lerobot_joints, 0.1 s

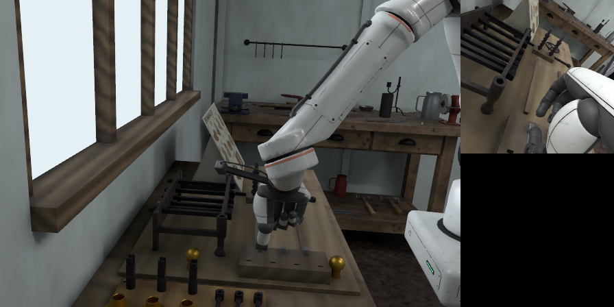R joints -27 25 116 -65 78 126, 520 58 67, 9 -9 -99, -5 -100 9, 9, tips 24 45 154, 25 89 157, 9 62 105, -14 57 94, -31 55 84. Torso joints 511. Base. Camera 476 891 481, 15 -96 -26, -98 -16 5
{"j1.pos": -26.8, "j2.pos": 24.6, "j3.pos": 116.2, "j4.pos": -64.6, "j5.pos": 77.9, "j6.pos": 126.4, "grip.pos": 7, "thumb_x.pos": 24.1, "thumb_y.pos": 44.8, "thumb_z.pos": 154.3, "index_x.pos": 24.7, "index_y.pos": 89.2, "index_z.pos": 157.0, "middle_x.pos": 9.1, "middle_y.pos": 61.5, "middle_z.pos": 105.0, "ring_x.pos": -13.8, "ring_y.pos": 56.8, "ring_z.pos": 93.8, "little_x.pos": -30.5, "little_y.pos": 55.1, "little_z.pos": 84.4, "t1.pos": 511.0, "forward.pos": 0.0, "left.pos": 0.0, "turn_left.pos": 0.0}

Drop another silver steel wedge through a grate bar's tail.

{"j1.pos": -26.9, "j2.pos": 25.4, "j3.pos": 116.2, "j4.pos": -64.4, "j5.pos": 77.2, "j6.pos": 127.1, "grip.pos": 7, "thumb_x.pos": 24.2, "thumb_y.pos": 45.2, "thumb_z.pos": 154.3, "index_x.pos": 24.7, "index_y.pos": 88.7, "index_z.pos": 156.8, "middle_x.pos": 9.0, "middle_y.pos": 61.7, "middle_z.pos": 105.4, "ring_x.pos": -13.8, "ring_y.pos": 56.9, "ring_z.pos": 94.0, "little_x.pos": -30.4, "little_y.pos": 55.3, "little_z.pos": 84.7, "t1.pos": 510.9, "forward.pos": -0.1, "left.pos": 0.0, "turn_left.pos": 0.0}
